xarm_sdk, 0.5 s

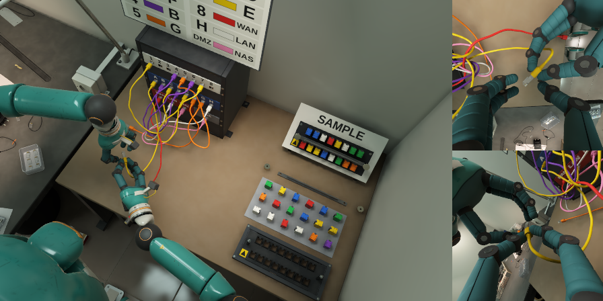R 428 40 162, 64 77 -4, 44 -40 -81, 12, tips 0 -8 145, 12 10 145, -12 33 146. L 453 63 176, -1 2 -100, -100 9 1, 31, tips 0 25 145, 12 -24 147, -12 -22 146. Base. Camera 162 -395 1171, 40 17 -90, 46 -89 3
right.set_servo_cartesian([428.4, 39.6, 162.5, -92.6, -36.1, -38.1])
right.set_gripper_position(83)
right.move_thumb(0.0, -7.9, 144.8)
right.move_index(11.5, 10.4, 144.8)
right.move_middle(-11.5, 32.5, 146.4)
left.set_servo_cartesian([452.8, 63.0, 175.9, 179.5, 0.9, -95.4])
left.set_gripper_position(207)
left.move_thumb(0.0, 25.0, 145.2)
left.move_index(11.5, -23.7, 146.9)
left.move_middle(-11.5, -21.9, 146.2)
base.move(0.0, 0.0, 0.0)

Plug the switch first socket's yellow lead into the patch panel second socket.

right.set_servo_cartesian([428.8, 40.3, 162.5, -92.5, -36.1, -38.1])
right.set_gripper_position(0)
right.move_thumb(0.0, 7.3, 137.3)
right.move_index(11.5, -11.2, 133.1)
right.move_middle(-11.5, 32.9, 146.1)
left.set_servo_cartesian([452.5, 74.9, 210.0, 180.0, 1.0, -95.5])
left.set_gripper_position(221)
left.move_thumb(0.0, 25.8, 145.2)
left.move_index(11.5, -23.6, 146.8)
left.move_middle(-11.5, -23.8, 146.2)
